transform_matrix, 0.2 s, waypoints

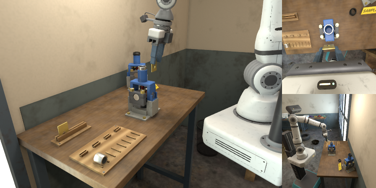R 354 273 254, 16 7 -98, 38 -92 -1, 38. Base. Camera -253 770 407, 77 -53 -36, -57 -82 -2
matrix: 0.911 0.380 0.158 0.354 0.373 -0.925 0.073 0.273 0.174 -0.008 -0.985 0.254; gripper: 0.038
base: 0.000 0.000 0.000

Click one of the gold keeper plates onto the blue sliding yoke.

matrix: 0.912 0.380 0.158 0.354 0.374 -0.925 0.069 0.267 0.172 -0.004 -0.985 0.213; gripper: 0.028
